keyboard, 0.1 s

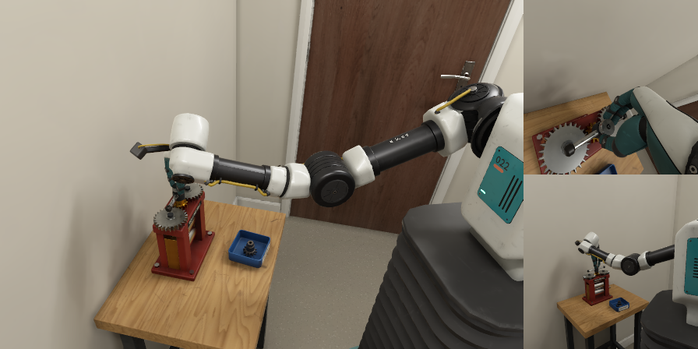R -189 544 721, 0 100 0, -43 0 90, 23, tips 13 25 125, 24 64 125, 6 62 125, -10 43 56, -22 41 51. Base. Camera 789, 3 57 82, 100 -4 0

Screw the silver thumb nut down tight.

> a1 q10 z8 thumb 0 -3 0 index 0 3 0 middle 0 3 0
